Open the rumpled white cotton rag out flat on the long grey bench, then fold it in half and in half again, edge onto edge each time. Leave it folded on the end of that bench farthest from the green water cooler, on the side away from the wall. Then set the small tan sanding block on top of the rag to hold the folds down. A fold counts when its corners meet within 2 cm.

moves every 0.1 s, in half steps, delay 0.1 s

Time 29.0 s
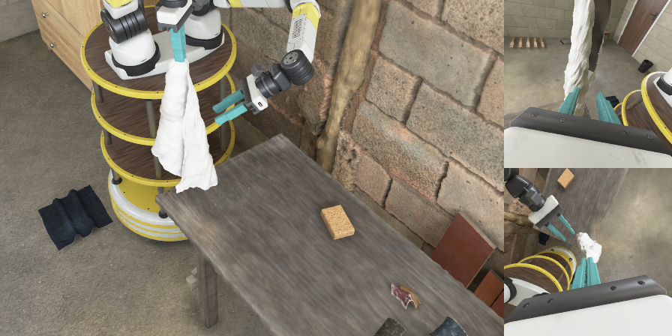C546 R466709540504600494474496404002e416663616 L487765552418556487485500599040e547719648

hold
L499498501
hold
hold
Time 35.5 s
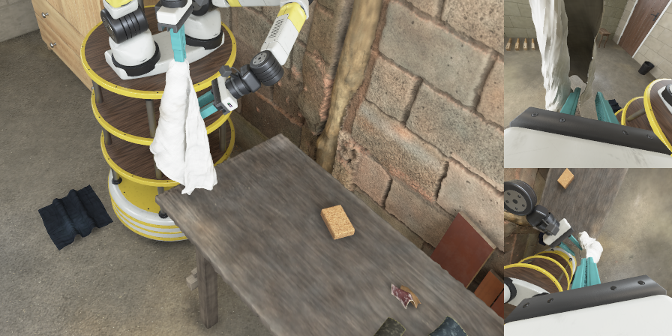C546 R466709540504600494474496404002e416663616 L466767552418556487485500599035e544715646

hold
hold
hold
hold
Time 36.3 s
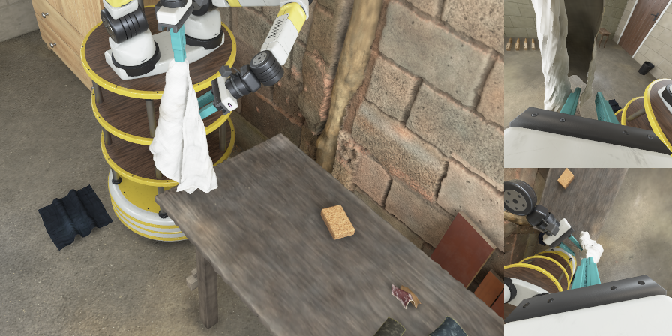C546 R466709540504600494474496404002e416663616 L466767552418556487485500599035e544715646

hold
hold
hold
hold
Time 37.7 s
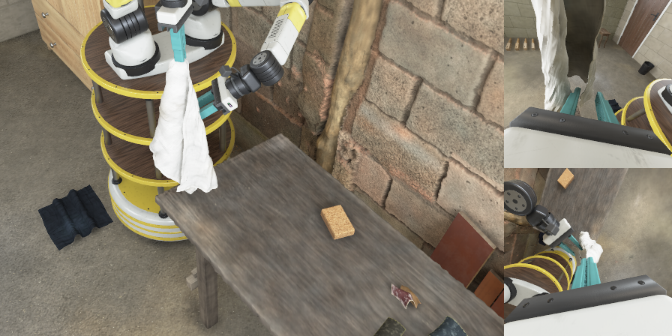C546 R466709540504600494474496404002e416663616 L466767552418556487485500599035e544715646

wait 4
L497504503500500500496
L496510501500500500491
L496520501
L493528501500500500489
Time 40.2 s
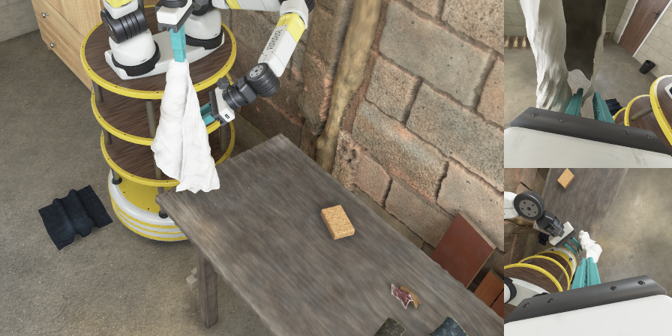C546 R466709540504600494474496404002e416663616 L464777552418556487485500599024e545720644

L499498501500500500476
hold
hold
hold
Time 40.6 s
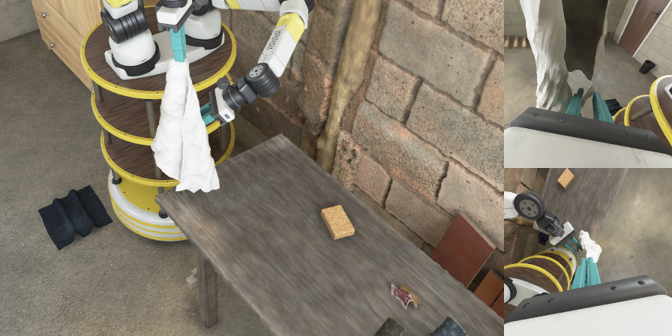C546 R466709540504600494474496404002e416663616 L464777552418556487485500599003e545720643

hold
hold
hold
hold
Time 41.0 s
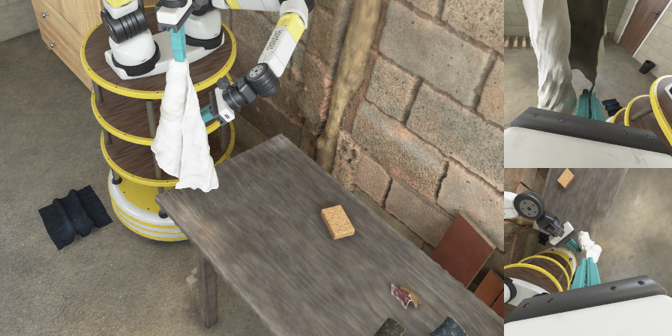C546 R466709540504600494474496404002e416663616 L464777552418556487485500599002e545720643

hold
hold
hold
hold
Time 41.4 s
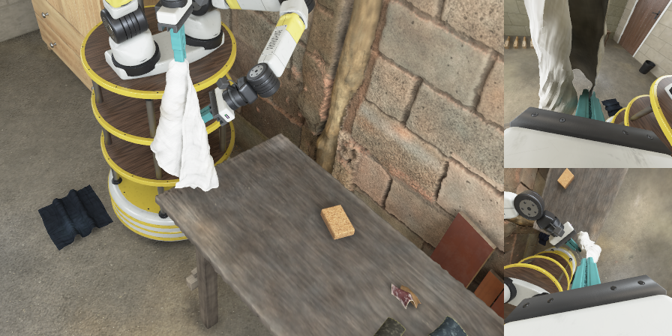C546 R466709540504600494474496404002e416663616 L464777552418556487485500599002e545720643

hold
hold
hold
hold
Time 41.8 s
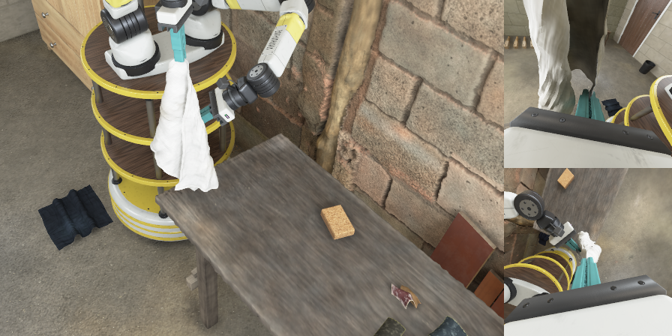C546 R466709540504600494474496404002e416663616 L464777552418556487485500599002e545720643

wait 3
R492496500500504500500 L506494500496500498500
R483496494500508497500 L514486495492500497500
R471494486500516497500 L526474490483500494500
R460492480501524499500 L539462483476498492500
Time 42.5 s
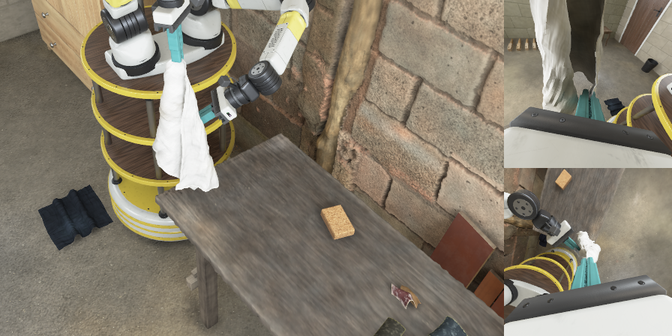C546 R463708538505600494467496406002e415663615 L468774551419557484485507599002e545719645

R455490479501530499500 L546454476471498489500
R453490479501532499500 L545452469468500486500
R457494480501532499500 L537454460467502482500
R467496485500532500500 L528460454468502481500
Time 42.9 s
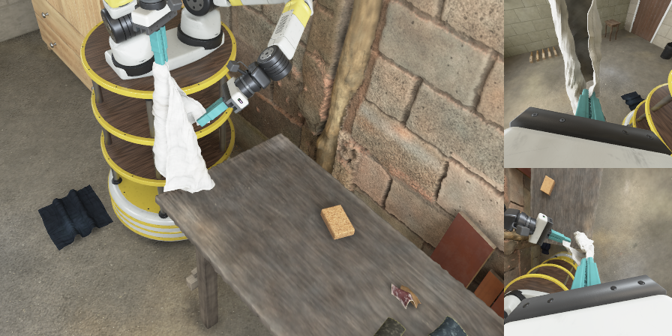C546 R453707533505600495446498416002e413663613 L477764543425560470487531594002e546714650

R473498489501532501500 L520462448470500479500
R479500492503530500500 L517464445470500476500
R482502492503528500500 L516466444470502476500
R482500492501528499500 L515466445470502476500
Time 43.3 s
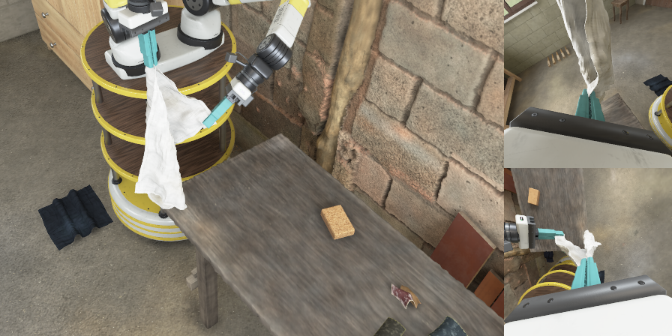C546 R448707530503600496428499431002e414664612 L482757531435563457496553585002e542709647

R483500494501530499500 L515466445471502475500
R480500494501530499500 L515466445471502475500
R480500494501530501500 L516466444471500478500
R480500494501530501500 L516466444471500478500
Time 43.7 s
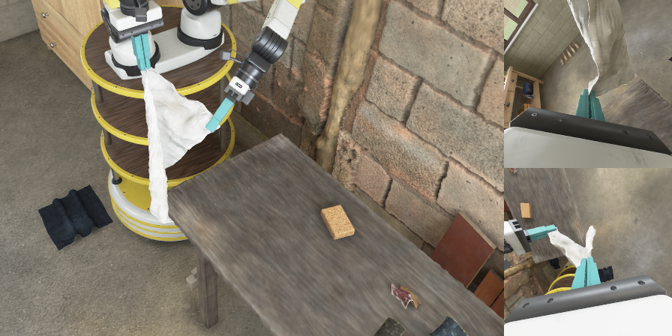C546 R444707528503600496414500449002e414665610 L485750518446563444508570571002e537706643

R483504494503530500500 L513466447471502475500
R485506495501530499500 L509466448473502474500
R489512500501530499500 L505470449477502472500
R491518503501530501500 L500472450480502470500
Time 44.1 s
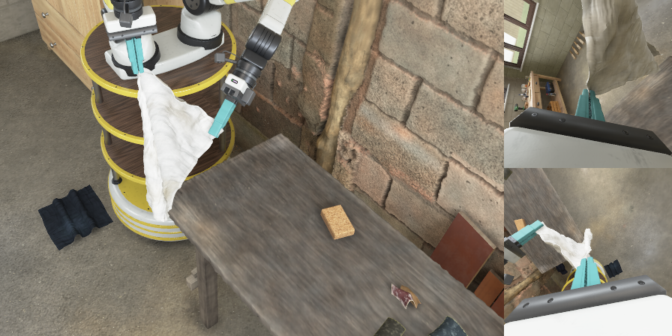C546 R441709526502600497404502470002e413665610 L487743506457561433524579557002e531704639

R494526503501532501500 L496474452484500468500
R497528503500532500500 L492476453486500467500
R498530504501532499500 L489476453484500466500
R500530506503532500500 L490476454486500464500
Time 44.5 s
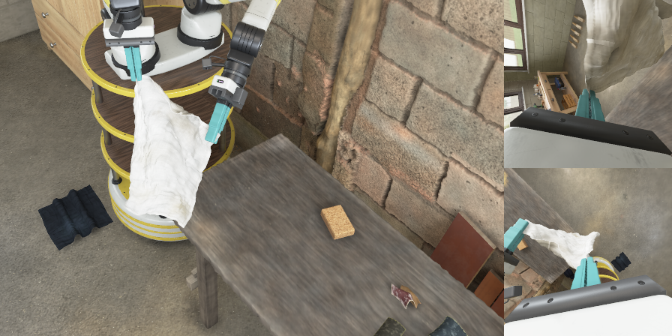C546 R440716526501600498400501495002e413665611 L486738495472562426545576547002e519700632

R500530506501532501500 L490476454487500466500
R500530506500534500500 L490476454486502467500
R498530504500534500500 L490478454486502467500
R498530504501532501500 L492478456486500467500
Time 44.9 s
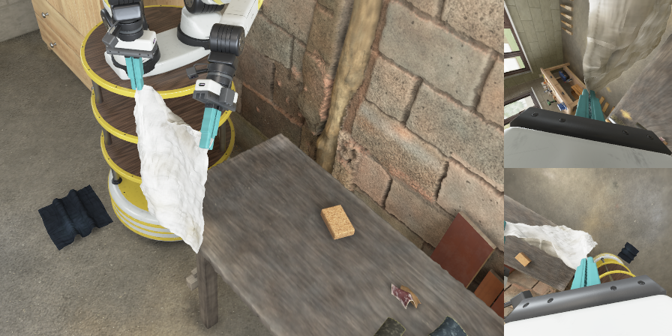C546 R440723527501600499402501520002e413664612 L484733484487560421564566539002e507700625

R500528506501528501500 L491480462485500470500
R500522506500524500500 L493482469487502474500
R500514506500518500500 L495486477491502481500
R500508503500510500500 L496490487495500489500
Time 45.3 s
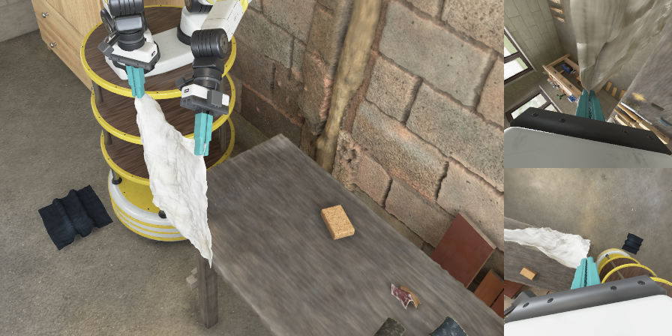C546 R440728527500600500407500538002e414664612 L482730476497554416576556533002e498701620

R500502503500504500500
R501498504500502500500
R501498504 L501498504
hold
